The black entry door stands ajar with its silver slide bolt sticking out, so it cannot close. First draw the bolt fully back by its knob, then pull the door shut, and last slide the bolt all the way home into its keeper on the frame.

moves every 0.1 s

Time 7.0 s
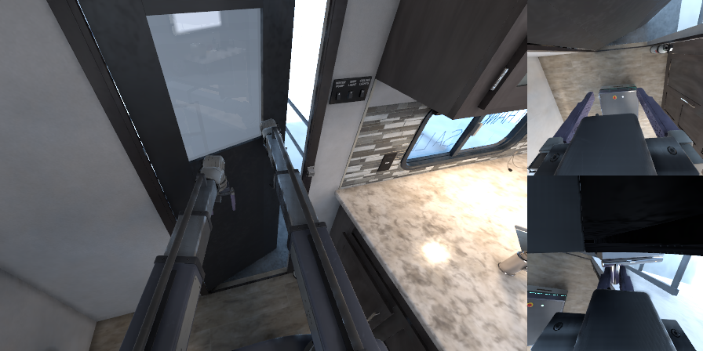C542 R519674477520593531584467544014e510615433 L459678395500600500597500524080e458615370

R486499492
R487499493
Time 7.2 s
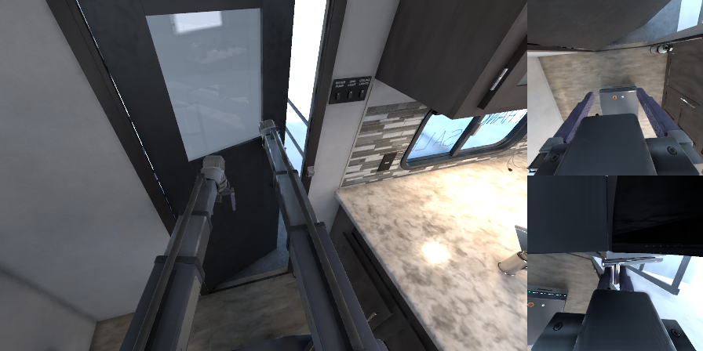C542 R518674476520593531584467544014e509615432 L459678395500600500597500524080e458615370

hold
hold
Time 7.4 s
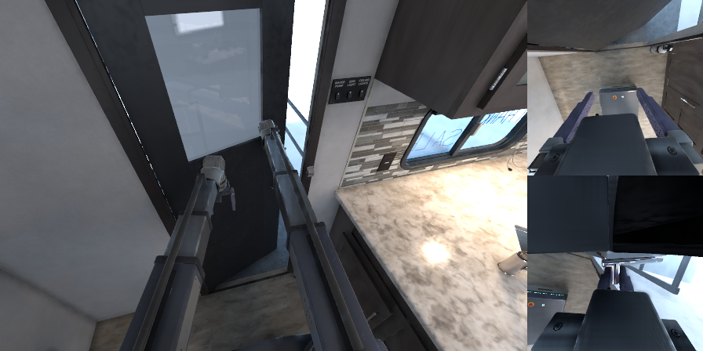C542 R518674476520593531584467544014e509615431 L459678395500600500597500524080e457615370

hold
hold
R491499499500500501512
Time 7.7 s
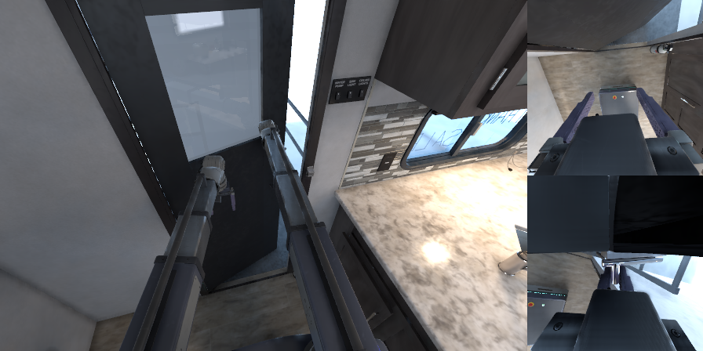C542 R518674476520593531584467544014e509615431 L459678395500600500597500524080e457615370

R495499502500500501518
R496499502
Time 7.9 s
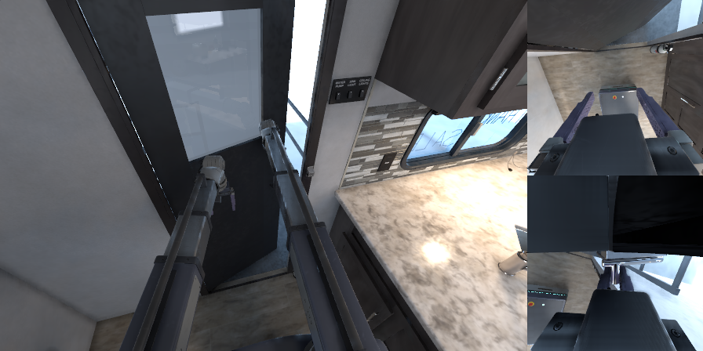C542 R518674476519593531584468545019e509615432 L459678395500600500597500524080e458615370

hold
L500498499
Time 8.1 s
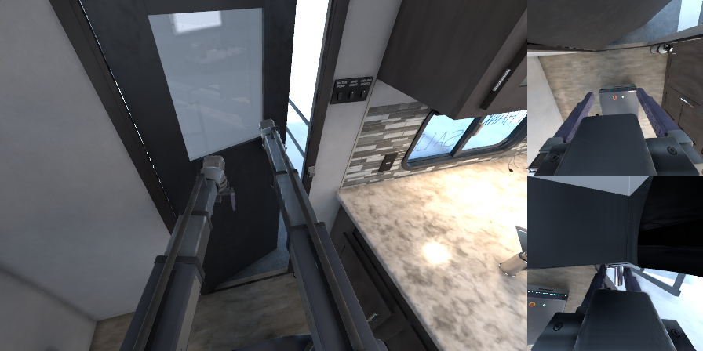C542 R518674476519593531584468544032e510615432 L460678395500600500597500524080e459615370

R504498499501501500506 L502498499
hold
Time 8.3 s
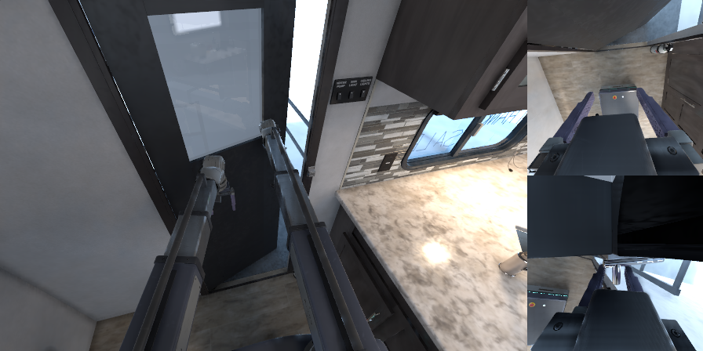C542 R519674476519593531584468544038e510615432 L460678395500600500597500523080e458615370

R501498496501500501506
R503498489501500503500
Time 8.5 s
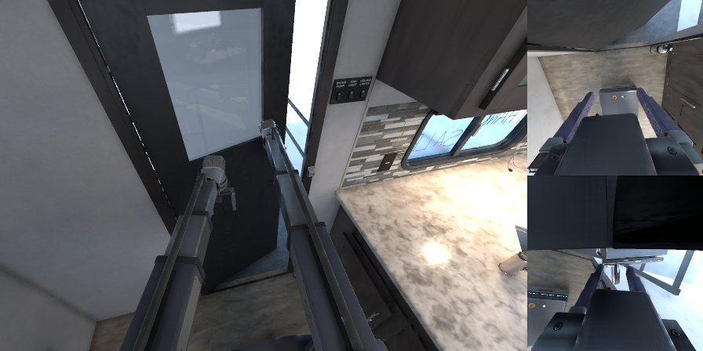C542 R519674476519593531584468544044e511615432 L460678395500600500597500523080e459615370

R507498481503501505503
R508497481505501509500
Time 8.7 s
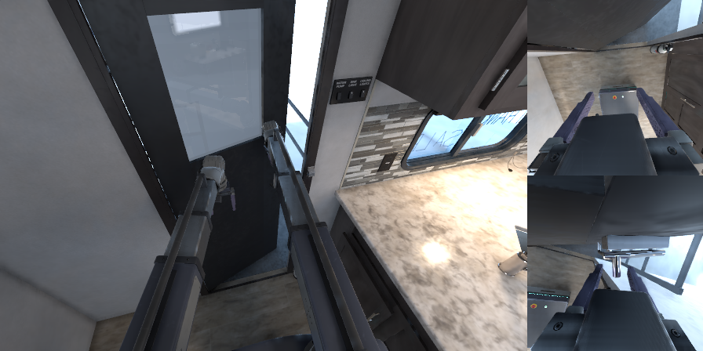C542 R520674474517593532585470543047e514615427 L460678395500600500597500524080e459615370

R506496484508502513500
R504494490509502514500
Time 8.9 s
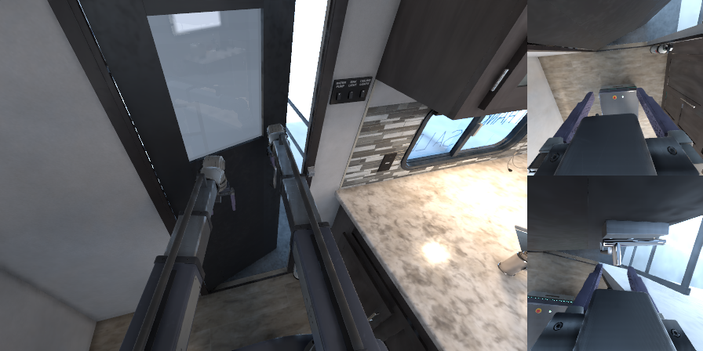C542 R522673470509592537588475540047e519615421 L460678395500600500597500524080e458615370

R501491494510502514500 L500499500
R500489497510503514500
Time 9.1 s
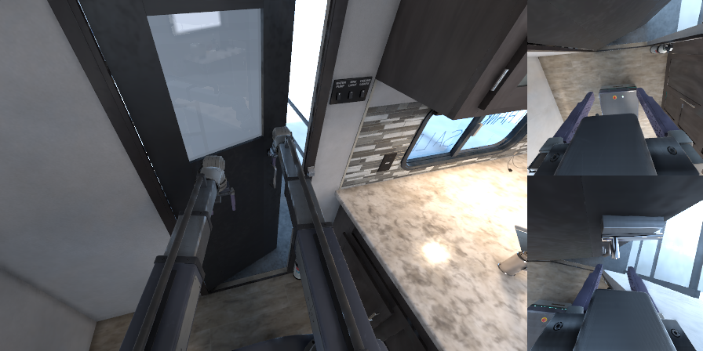C542 R522672468501590543591481538047e524615416 L459678395500600500597500524080e458615370

R500487499510504514500
R500485500510504514500
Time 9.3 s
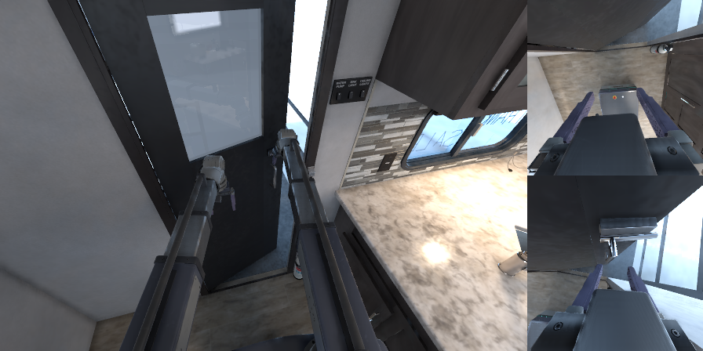C542 R522670468493587550593488534047e528615412 L460678395500600500597500524080e458615370

R500484500510504513500
R499484500509503511500
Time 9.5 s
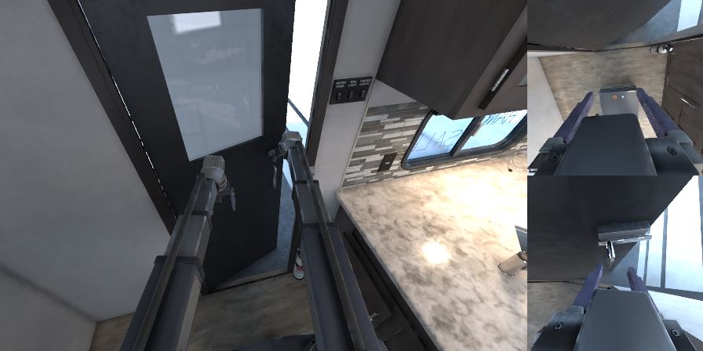C542 R522667468487582556595495531047e531615409 L460678395500600500597500524080e458615370

R499487500507503508500
R499491500505502505500
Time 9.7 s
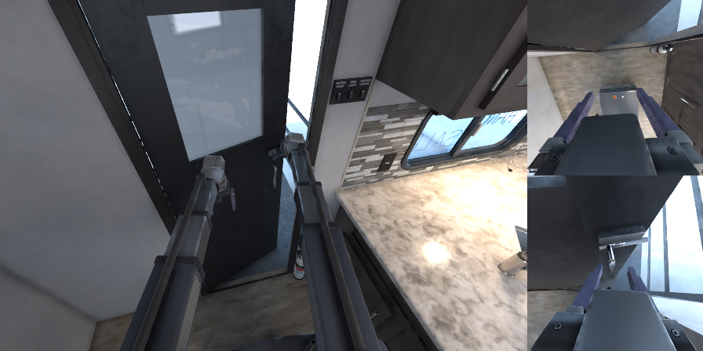C542 R522664469483578560596499528047e533615406 L460678395500600500597500524080e458615370

hold
hold
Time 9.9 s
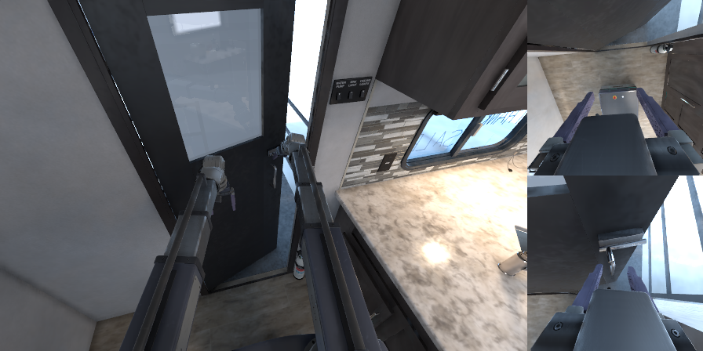C542 R522663469482577562596500528047e533615405 L460678395500600500597500524080e458615370

hold
R500501499 L500501499
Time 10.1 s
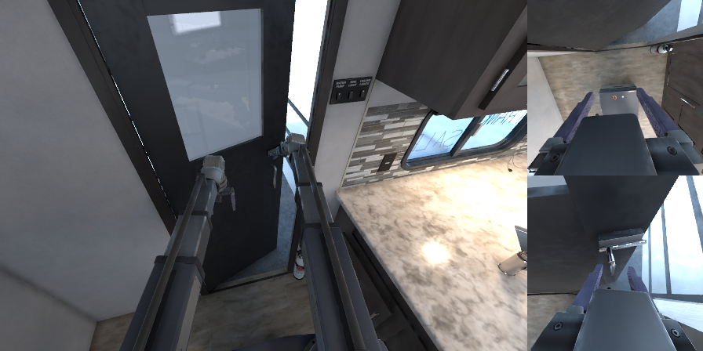C542 R522663469482576562596500528047e533615405 L460678395500600500597500524080e458615370

R500505499e500506501 L500505499e500506500
R500511500e500512501 L500511499e500512500
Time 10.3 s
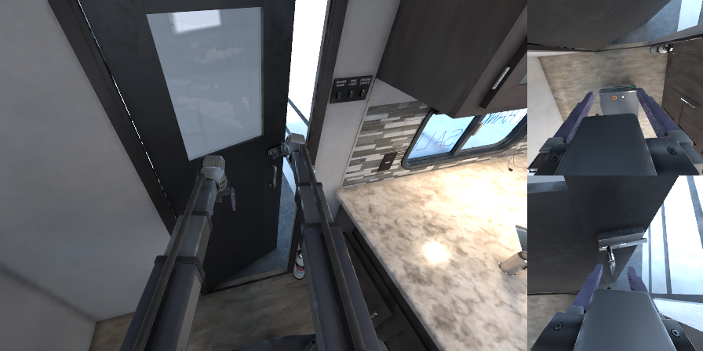C542 R522663469482576562596500528047e533615405 L460678395500600500597500524080e458615370

R500518500e500518501 L499518499e500518500
R500524499e500523502 L499524500e500523500
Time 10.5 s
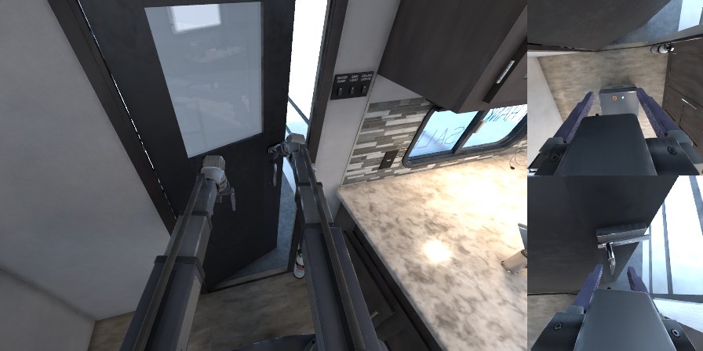C542 R522663469482576562596500528047e533614405 L459678395500600500597500524080e458614370

R500529499e499524504 L499529500e500524500
R499530499e499524505 L500530499e500524500
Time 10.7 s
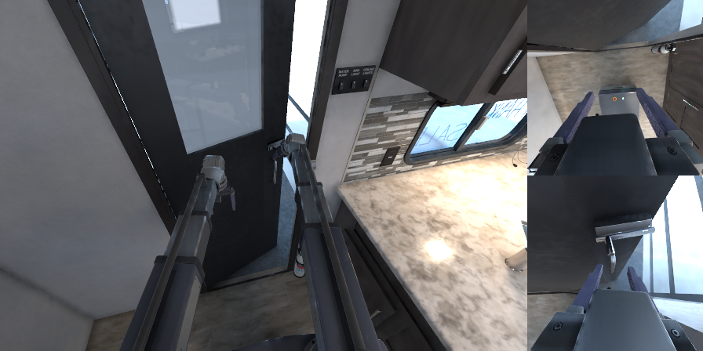C542 R522664469482577561596500528047e533614405 L459678395500600500597500524080e458614370

R499528500e499524503 L500529499e500524499
R500527499e500524501 L500530499e500524500
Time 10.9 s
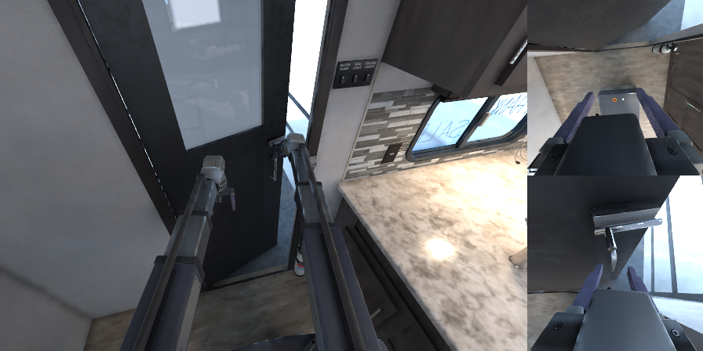C542 R522664469482578560596500528047e533614406 L459678395500600500597500524080e458614370

R500526499e500523500 L500529499e500523500
R500527499e500524501 L500530499e500524500
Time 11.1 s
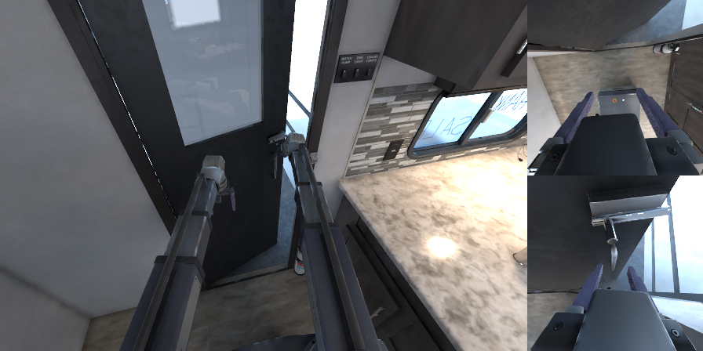C542 R522664469483578560596500528047e533614406 L460678395500600500597500524080e458614370

R500527500e500524501 L500530500e500524500
R500527499e500524501 L500530500e500524500
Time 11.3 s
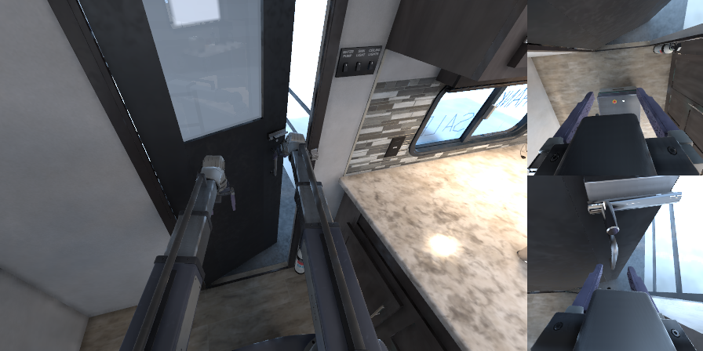C542 R522664469483578560596500528047e533614406 L460678395500600500597500524080e458614370

R500526499e500524500 L500529499e500524500
R500526499e500524500 L500530499e500524500
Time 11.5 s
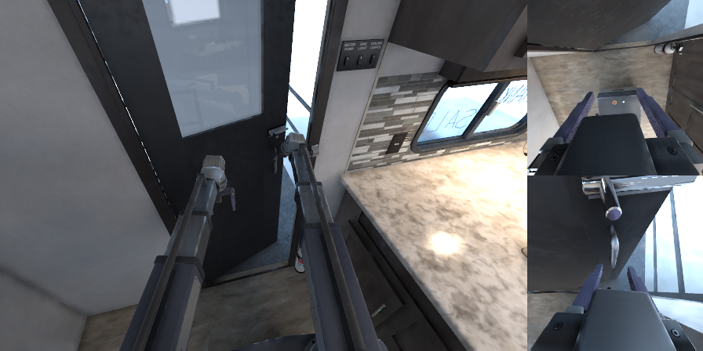C542 R522664469483578560596500528047e533614406 L460678395500600500597500524080e458614370

R499526500e500524501 L499529499e500524500
R499524500e500524500 L499527500e500524500
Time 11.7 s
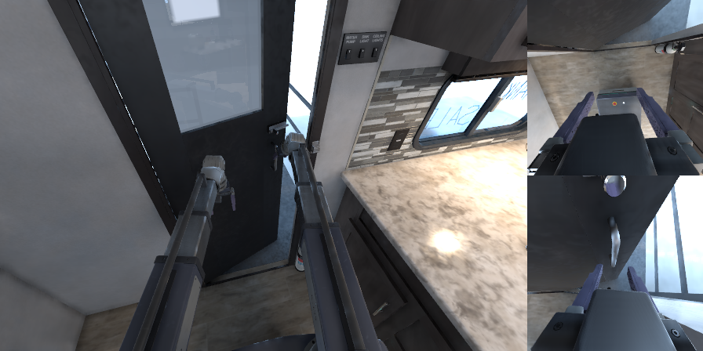C542 R522664469483578561596500528047e533615406 L460678395500600500597500524080e458615370

R499518499e501522497 L500521499e500522500
R500511499e501514497 L500513499e500514500
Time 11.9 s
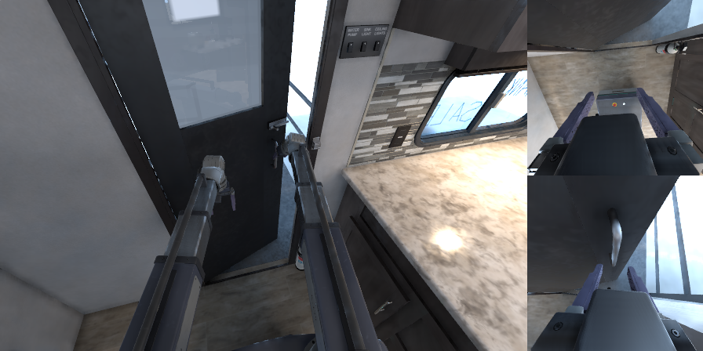C542 R522663469482577562596500528047e533614405 L460678395500600500597500524080e458614370

hold
hold
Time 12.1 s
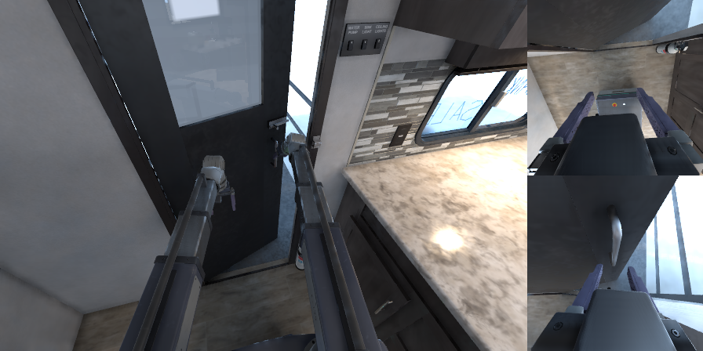C542 R522663469482576562596500528047e533615405 L460678395500600500597500524080e458615370

hold
hold
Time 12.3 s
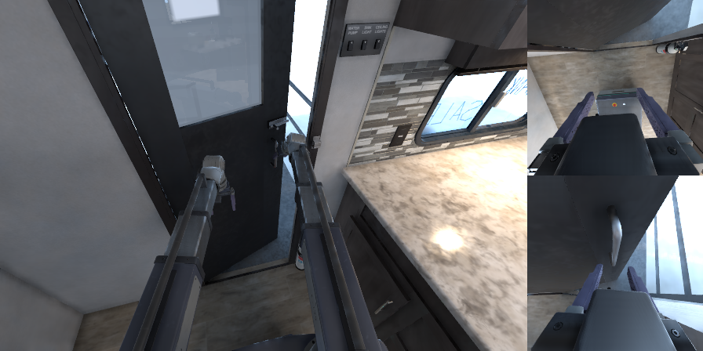C542 R522663469482576562596500528047e533615405 L460678395500600500597500524080e458615370

R497499508500500500497
R494499517
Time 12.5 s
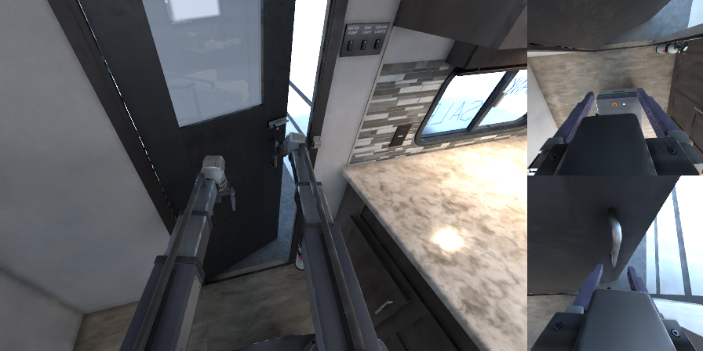C542 R521663471482577562596500528047e533615406 L459678395500600500597500524080e458615370

R492499523
R492499523500499500500
